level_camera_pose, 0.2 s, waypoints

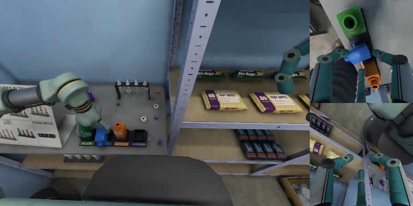R 227 128 118, 0 100 0, -100 0 -5, 45, tips 0 -31 147, 26 15 146, -26 15 146. L -249 483 267, 0 100 0, -16 0 99, 64, tips 0 40 147, 35 -20 147, -35 -20 147. Base. Camera 1443, 0 76 65, 100 0 0
R557532280500600500400500495045t500500500i500500500m500500500 L438621317500600500484500599064t500500500i500500500m500500500 B500500500

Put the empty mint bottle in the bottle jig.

R557532279500600500400500495045 L438621317500600500490500599064
